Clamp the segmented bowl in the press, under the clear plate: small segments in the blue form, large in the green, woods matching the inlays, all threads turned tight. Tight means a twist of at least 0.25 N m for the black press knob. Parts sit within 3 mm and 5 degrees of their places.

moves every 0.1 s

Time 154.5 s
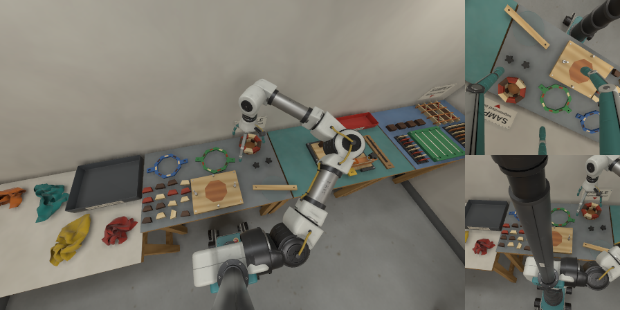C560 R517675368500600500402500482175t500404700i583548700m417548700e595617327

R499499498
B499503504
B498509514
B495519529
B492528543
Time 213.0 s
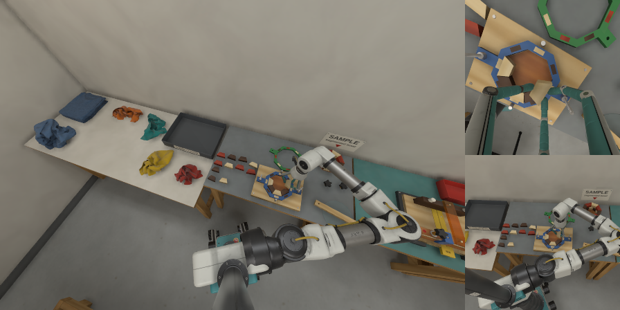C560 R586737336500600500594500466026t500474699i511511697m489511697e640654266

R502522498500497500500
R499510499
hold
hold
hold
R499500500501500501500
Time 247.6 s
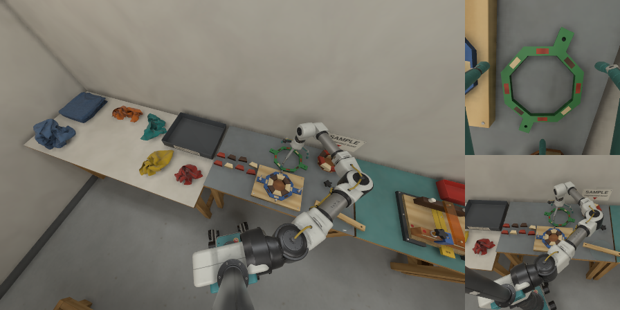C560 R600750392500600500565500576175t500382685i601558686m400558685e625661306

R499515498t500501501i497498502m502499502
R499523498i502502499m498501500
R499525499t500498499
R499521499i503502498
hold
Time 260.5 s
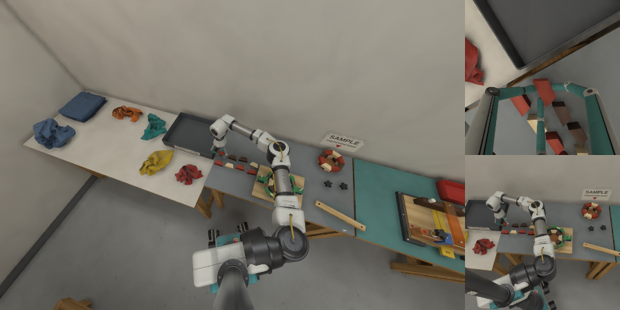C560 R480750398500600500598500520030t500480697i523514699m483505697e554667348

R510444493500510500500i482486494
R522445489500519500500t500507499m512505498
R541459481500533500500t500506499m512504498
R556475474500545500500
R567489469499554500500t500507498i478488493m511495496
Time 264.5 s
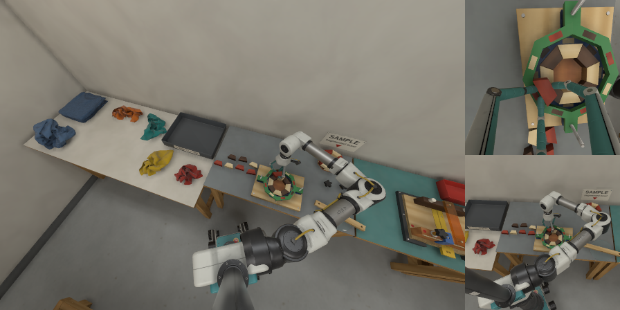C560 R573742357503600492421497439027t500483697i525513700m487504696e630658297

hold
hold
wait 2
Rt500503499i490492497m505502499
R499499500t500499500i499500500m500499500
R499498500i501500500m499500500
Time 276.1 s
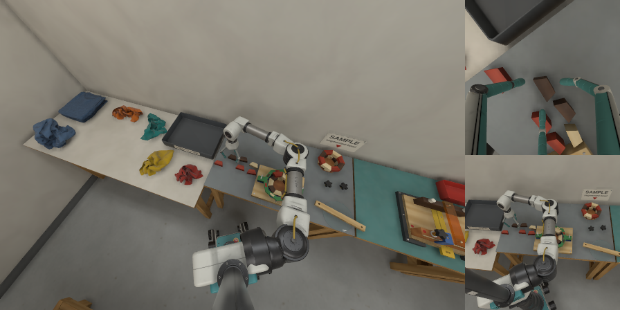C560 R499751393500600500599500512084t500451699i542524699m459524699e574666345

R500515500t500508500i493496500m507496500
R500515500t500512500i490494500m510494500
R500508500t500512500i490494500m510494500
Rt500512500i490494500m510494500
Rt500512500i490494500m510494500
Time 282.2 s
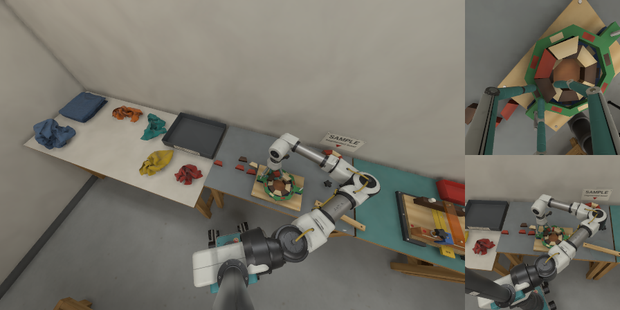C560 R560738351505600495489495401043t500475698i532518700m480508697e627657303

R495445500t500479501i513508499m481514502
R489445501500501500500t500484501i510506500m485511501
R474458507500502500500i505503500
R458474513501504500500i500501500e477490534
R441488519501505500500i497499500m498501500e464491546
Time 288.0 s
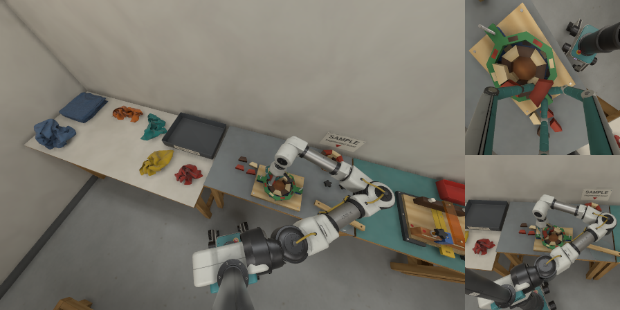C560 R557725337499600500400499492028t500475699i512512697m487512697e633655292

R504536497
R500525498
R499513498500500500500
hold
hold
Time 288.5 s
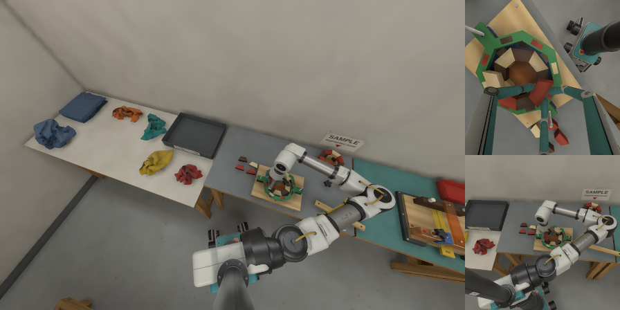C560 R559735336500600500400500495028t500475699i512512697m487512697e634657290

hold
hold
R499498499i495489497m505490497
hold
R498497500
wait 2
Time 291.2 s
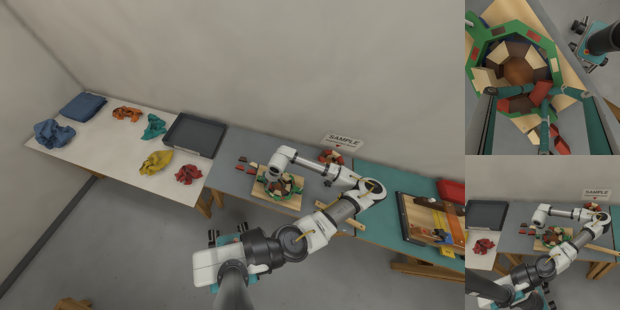C560 R556743337505600501400505494028t500474699i511513696m488513696e630657297

R498497499t500499500i501501500m499501500
R499492498t500499500i502501500m498501500
R499484498t500498500i503501500m497501500
R499466498t500495500i508503501m492503501
R499451499t500489500i515505502m485505502
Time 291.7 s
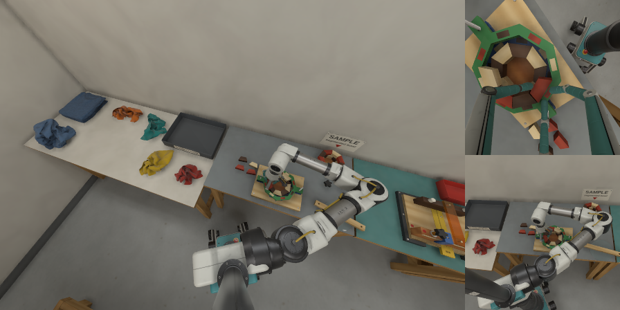C560 R556736337505600501400505494039t500469699i517515697m482515697e631657297

R499447500t500485500i520507502m481507502
R497455500500499499500t500483500i521508502m480508502
R489471506500493499500t500490500m486506501
R479485515499485500500t500496500
R464495527498473501500i503501500
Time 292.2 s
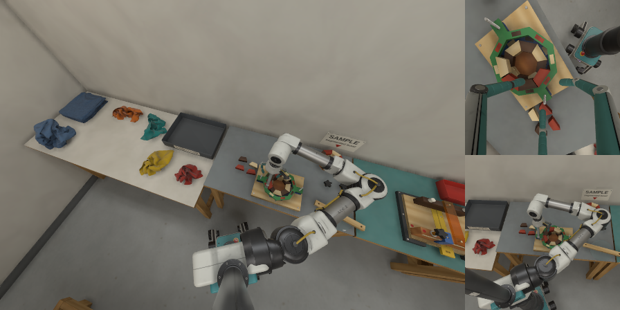C560 R552721341505600501402505483083t500451699i540524700m459524699e629653301

R452501538498463501500e466497550
R442510545498456501500e458499556
R438520548499453501500e451503556
R436535548499452502500e449513551
R438546547499453502500e449518545
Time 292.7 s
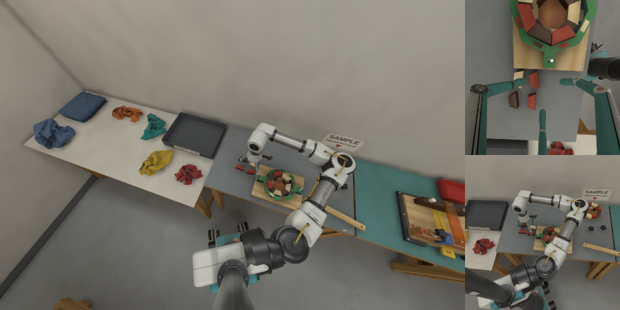C560 R528729360502600500432501426084t500451699i541524699m459524699e610654324

R446553541500458502500
R456555534501466502500
R472546521501477502500
R485535511501487502500
R495520503
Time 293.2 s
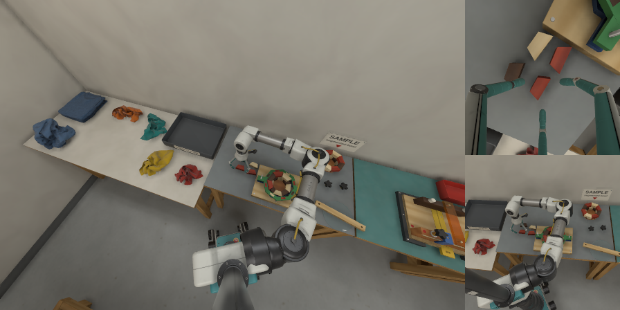C560 R514748371501600499466499406084t500451699i541524699m459524699e594663336

R498509500
R499502499501500500500
R499500499
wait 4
R499499498
hold
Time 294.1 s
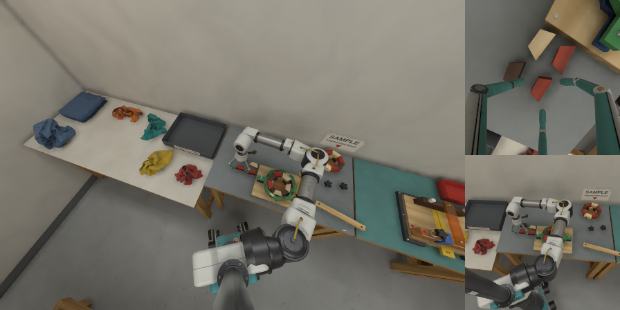C560 R513751372500600500467500406084t500451699i541524699m459524699e593664336

hold
hold
R500495499t500503500i498498500m502498500
R500490499t500508500i493496500m507496500
R503475498500502500500t500512500i490494500m510494500
R509460495500506500500t500512500i490494500m510494500
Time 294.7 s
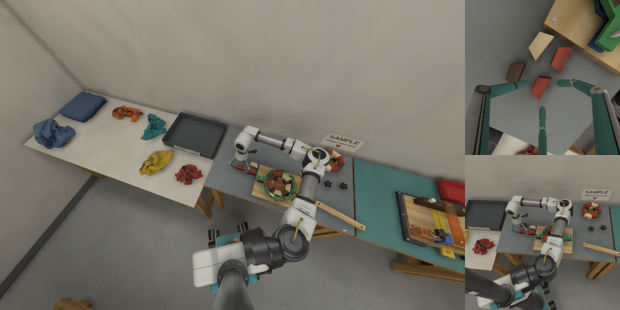C560 R513748372500600500467500406069t500459699i536521699m464521699e594663336

R525445491500515500500t500503500i496498500m504498500
R542438487500525500500t500513497i483490496m517490496
R559444482500534500500t500503500i497498500m503498500e551477462
R569457478499540499500t500511498i488493497m512493497e556482453
R575474476499544499500t500496502i506504502m494503502
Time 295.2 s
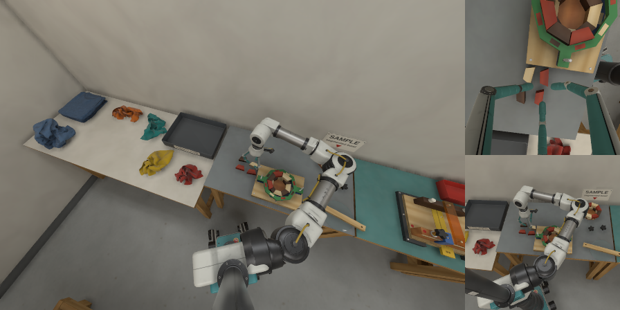C560 R532726367500600501434500425043t500471698i523513698m477513698e611653324

R576487476499545499500t500497501i504503501
R577495476499546499500m493504502
R577498476499545499500
R576499476500545499500
R574501477500544499500
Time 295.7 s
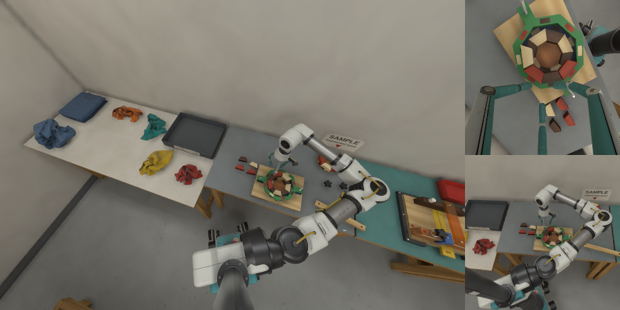C560 R568723356500600500401500489051t500468699i527516699m472516699e630654297

R565511480500539499500
R553524483500532499500
R534535489500521499500
R519539493500512499500
R507529497
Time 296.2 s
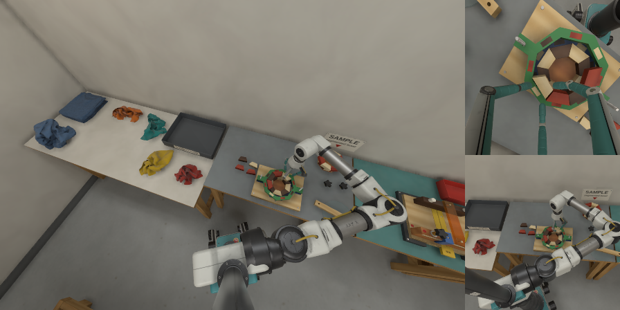C560 R586735351501600500404501526051t500468699i527516699m472516699e637656279

R501516498
R499505499
hold
hold
hold
R499507499500499500500
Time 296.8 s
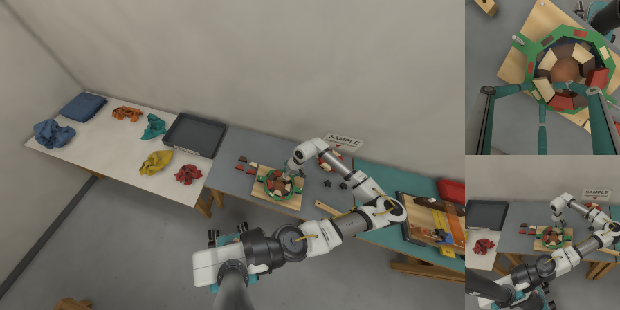C560 R586738351501600500404501527051t500468699i527516699m472516699e637656279

R499513500
R499513500
hold
hold
hold
Rt500502500i498499500m502499500
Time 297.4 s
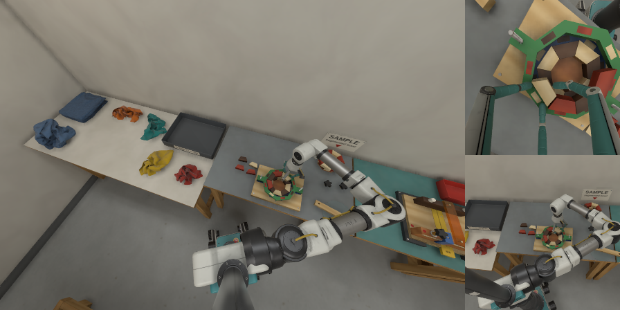C560 R586742351501600500403501526051t500468699i527516699m472516699e637657280

R499499498500499500500t500508500i493496500m507496500
Rt500512500i490494500m510495500
Rt500501500i498499500m502499500
Rt500503498i493495497m506497498
R499497499t500507497i485491495m512495496
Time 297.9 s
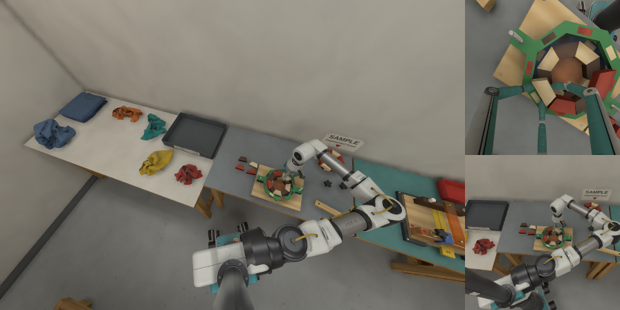C560 R586742351501600500403501525040t500474699i523514699m478512699e637657280

R499487499t500512496i482490494m516493495
R498475499500498500500m514496496
R498467497500494500500t500510498i479487493m513499497
R498467496500489501500t500508499i482487494m512502498
R498484496500490501500m512503498
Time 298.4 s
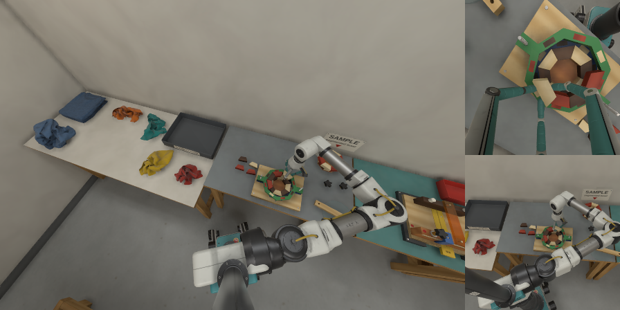C560 R586733350501600500402501519030t500480697i523514699m483506697e637656278

R498503497i482486494m512504498
R499511499i482486494m512504498
R499509499500499500500
hold
Ri479489493m510494496
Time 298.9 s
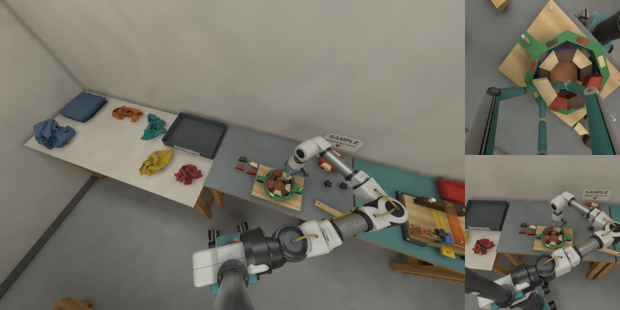C560 R586735350500600500401500514030t500481698i525513700m485508698e637656278

hold
hold
R500500499498501501500t500507498i481487494m510501498
R500502500496503502500i482486494m510504498
R500507501495504503500
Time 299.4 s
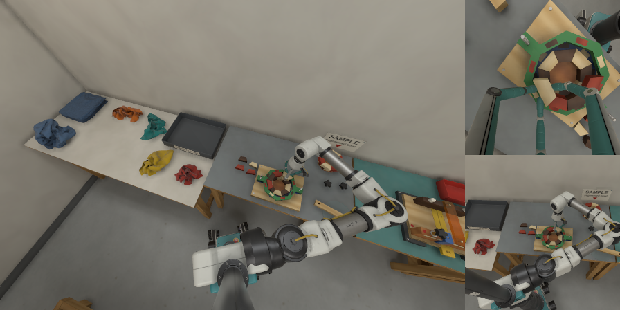C560 R586735350499600498401499515028t500482697i523515699m485503696e637656279

R500512501494504504500
R500515500
R500515500i482485494m510504498
R500510502
R499505505
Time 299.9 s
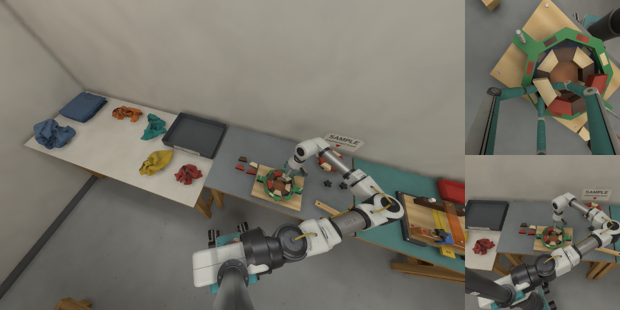C560 R586741350495600492402496519028t500482697i525513700m487505696e637657281

R500502506
R500501506i478489493m508498497
hold
R499501501
hold
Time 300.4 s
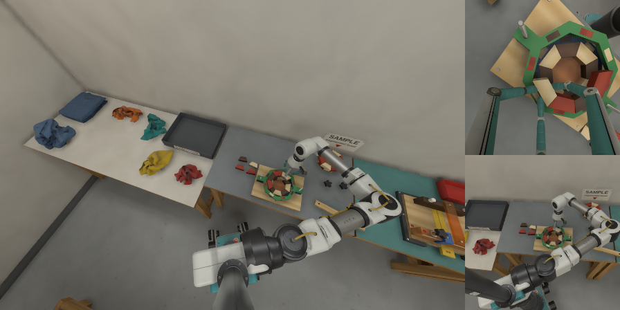C560 R586742353495600492402496518027t500483697i525514700m487503696e636657283

Ri480487493m508501498
hold
hold
Rt500503499i490493497m504501499
R500499500t500499500i500500501m500499500
Ri501500500m499500500
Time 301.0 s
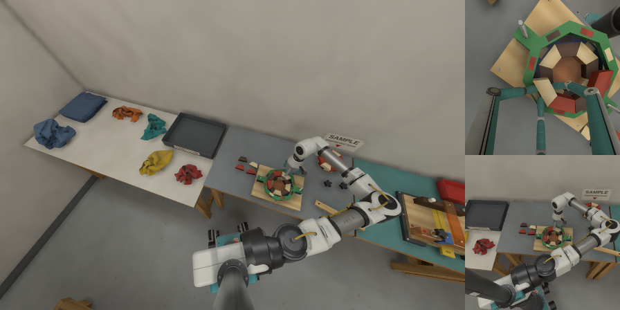C560 R586742353495600492402497518029t500482697i526515701m487503696e636657283

R500496499t500498500i501501500m498501500
R499486499t500497500i501501499m498502500
R498475499t500497500i501501499m497502500
R495467500500497500500t500489501i506503499m489508502
R489466503501493500500t500483502i510506500m483513503
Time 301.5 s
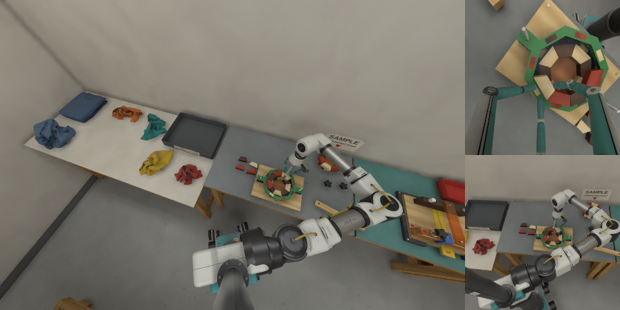C560 R586735353495600493402496517043t500474698i530518700m479508697e636657283

R475475510502483500500t500479502i514508500m480515503e494495520
R459486517503473501500t500482501i512507500m483513502e487496534
R443495525504462501500i507504500e479496549
R432499530504455500500i501501500
R427499532505451500500i499499500
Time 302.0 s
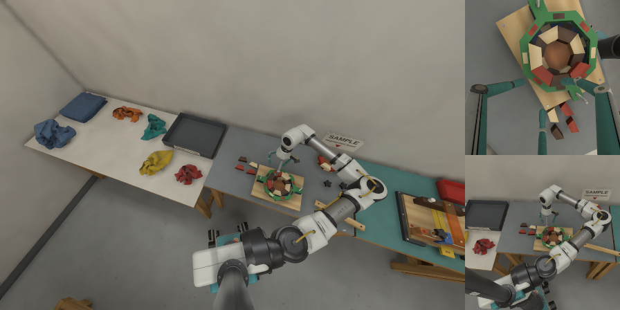C560 R566731363497600495405496469084t500452699i543525700m459524700e629655299

R425500532504450500500m499501500
R427506531504451500500
R432516529504454499500
R446531523504463499500e463509538
R461543515503473500500e472512526
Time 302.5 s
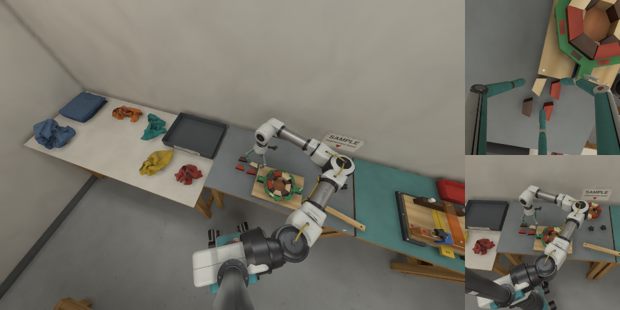C560 R539738376500600499444499417084t500452699i542524700m458524700e611657323

R479545508502485500500e483516514
R490540503e492516506
R497526500
R499514498
hold
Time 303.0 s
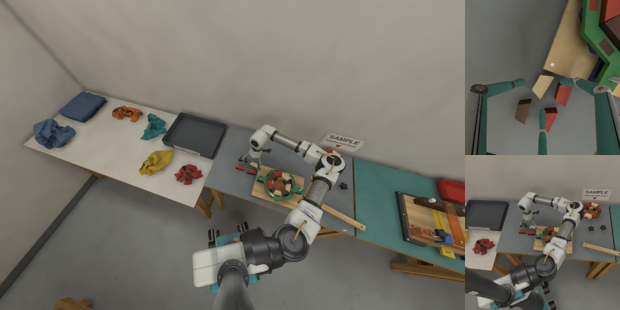C560 R535751378500600500452500412084t500452699i542524700m458524700e606662327

hold
hold
R500507499t500503501i498499500m502498500
R500514499t500508501i493496500m507496500
R499514499t500512500i490494500m510494500
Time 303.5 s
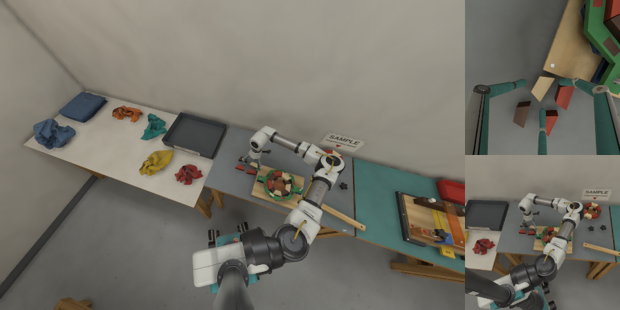C560 R535754378500600500452500412074t500458700i538522700m462522700e606663327

Rt500512500i490494500m511494500
R499501499t500513500i489494500m511494500
Rt500512500i489494500m511494500
Rt500513500i489494500m511494500
Rt500506500i490494500m505497500
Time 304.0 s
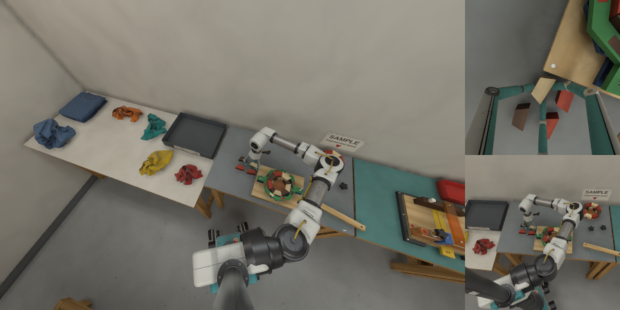C560 R535755378500600500452500412040t500475700i523514700m478514700e606664327

Rt500500499i495496500m499500500
Rt500499499i495495499
R499496499t500509498i495495498m508494498
R499490499t500517496i489492495m516490495
R499474499t500520495i486490494m519487494
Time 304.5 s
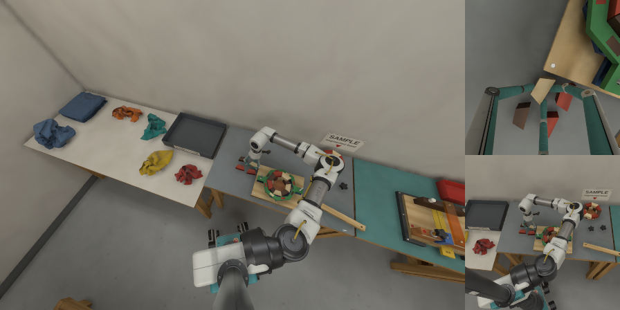C560 R535754378500600500452500412031t500475700i516513699m485513699e606663327

R499459498i487488494m512488495
R501443495t500517495i492487496m505487497
R504434490500501500500i495487497m502487497
R512431475499503500500i496486497m502486497
R521434460499505500500i490489496m510489495
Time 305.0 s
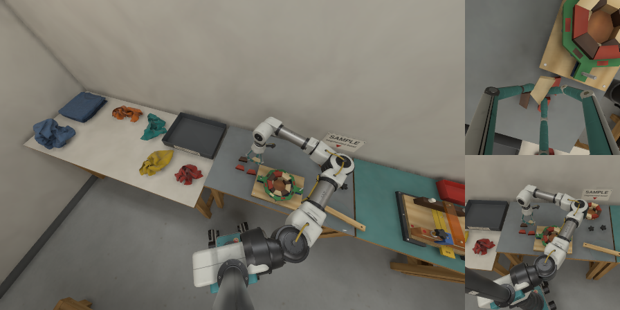C560 R537732375500600501451500413027t500475700i512512697m487512698e610656324

R530448445499507500500e540483459
R536463435500508500500e544490448
R539480430499509500500e544496440
R539492429499509499500
R538505430499509499500i494489496m506489497
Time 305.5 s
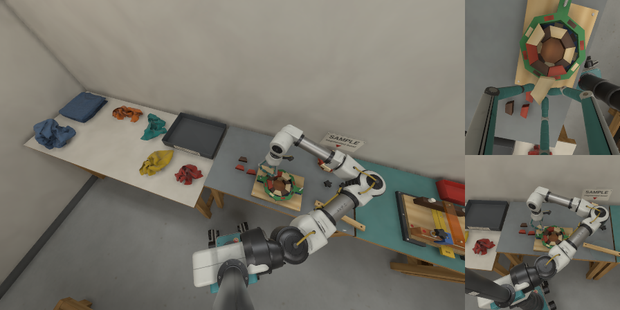C560 R553717346500600501440501420025t500475700i509512697m490512697e627652303

R535518434499508500500
R528533446499507500500
R520542461499505500500
R510540477
R504530490
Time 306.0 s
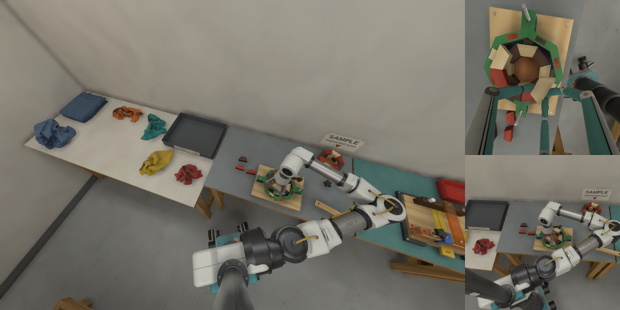C560 R563732328500600500434500425025t500475700i509512697m490512697e637656281

R500517496
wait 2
R499499499
Ri495488497m505488497
hold
R499500498501500499500
R500501498502500498500
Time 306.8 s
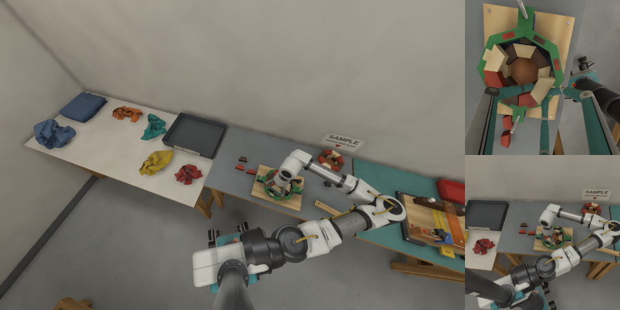C560 R563735328500600500434500425025t500475700i510512697m490512697e637656280

R500504497503500497500
R500509497503500497500
R500513497502500497500
R500516498
R497513498501500499500
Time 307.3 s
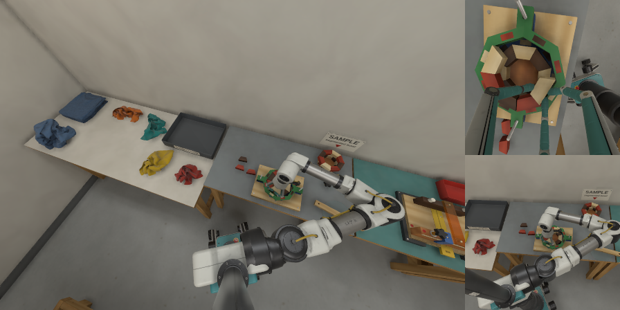C560 R564740327504600503434505425025t500475700i510512697m490512697e637657281

R494508498
R491503497
R491501497i496487497m505487497
R492501497
R495501498
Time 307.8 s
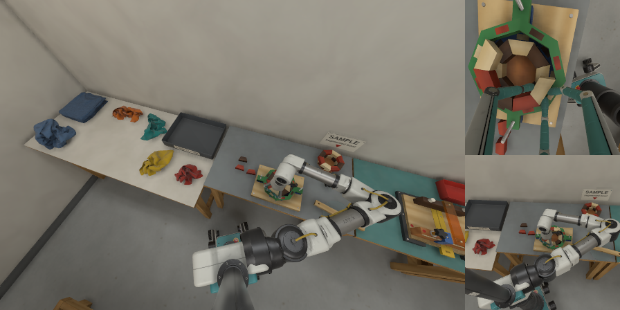C560 R561742327504600504434506425025t500474700i510512697m490512697e636657284

R497501498i493490497m507490497
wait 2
Rt500509498i497495498m503495498
R499499498t500499500i501500500m499500500
R499498498
R499497498t500499500i502500500m498500500
R499493499t500499500i503501500m498501500
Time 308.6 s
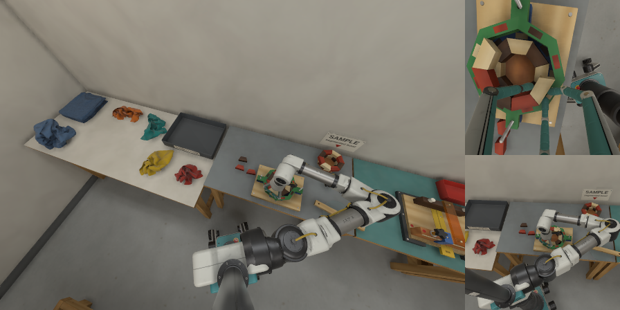C560 R561742326504600504434506425028t500472700i511513697m489513697e636657284

R498486500t500498500i503501500m497501500
R496470502t500492499i514505501m487505501
R491454506500499500500t500487500i519506502m481506502
R480445517499496500500t500484500i522508502m478508502
R467446529499492500500t500485500i518507501m481507501
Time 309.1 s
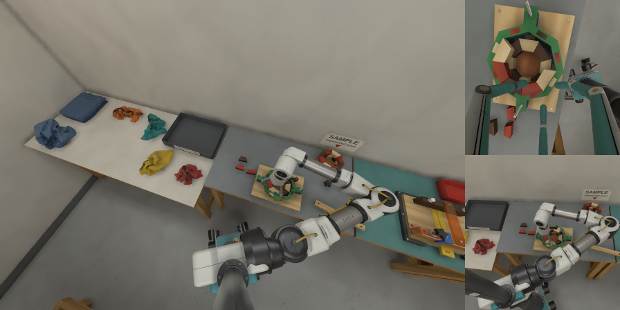C560 R557727331504600504436505424068t500456700i533520699m468520699e634655288

R454459542498489500500t500492500i512505501m488505501
R445475550498488501500t500498500
R441492553498487501500m497501500
R440504554499487501500e453490560
R440520554499486501500m499500500e450493554
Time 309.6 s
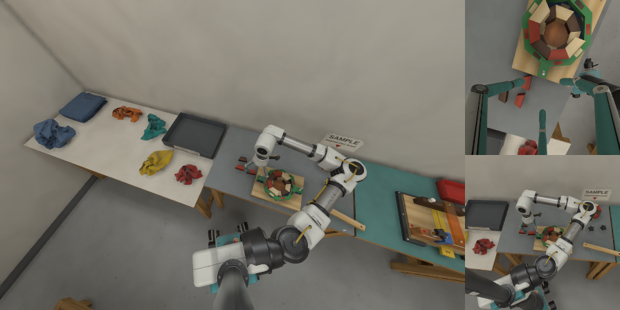C560 R534720352502600501451502413084t500451700i541524700m458524699e617653317

R442533554500486502500
R446547550500487502500
R453555544500489502500
R466557531500492501500
R479554519
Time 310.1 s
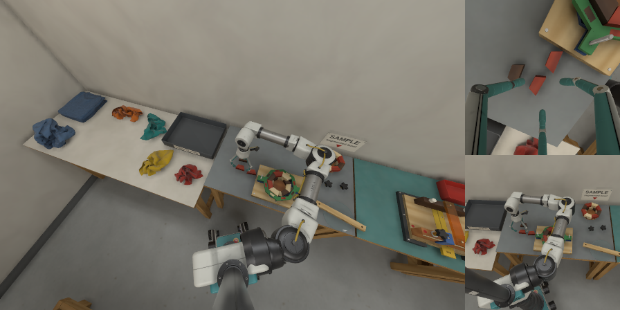C560 R515738370501600499465499406084t500451700i541524700m458524700e596657335

R491543508
R497529502
R499515499
hold
hold
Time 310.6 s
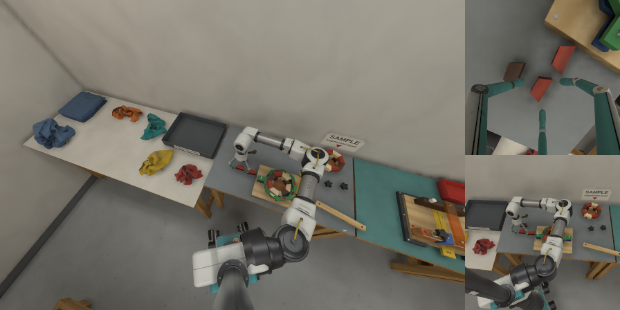C560 R513750372500600500467500406084t500451700i542524700m458524700e593663337

hold
hold
R499507499t500506500i495497500m505497500
R499514499500499500500t500511500i490494500m510494500
R499514498t500512500i490494500m510494500
Rt500512500i489494500m511494500
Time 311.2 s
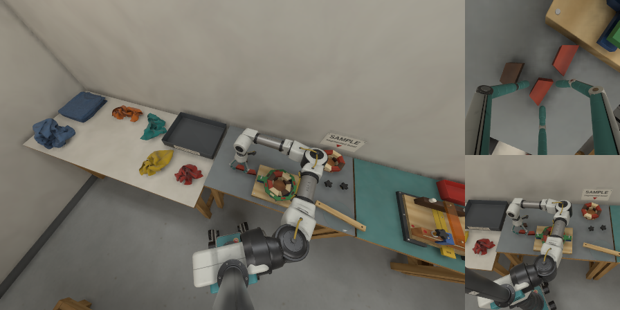C560 R513754372500600500467500406065t500461700i533519700m466519700e593665336

Rt500512500i489494500m511494500
Rt500512500i489494500m511494500
R500499499t500512500i490494500m511494500
Rt500504499i496497499m504498499
Rt500508497i491493496m508494497
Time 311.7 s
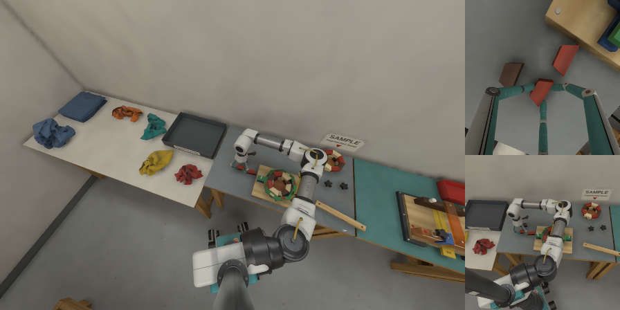C560 R513755372500600500467500405037t500474700i520514700m480514700e593665336

R499499499t500513495i486489494m513490494
R499496499t500514496m512489495
R499489499t500516496i487489495m513490495
R499474499i491490496m508490497
R500459499i493490497e506479498
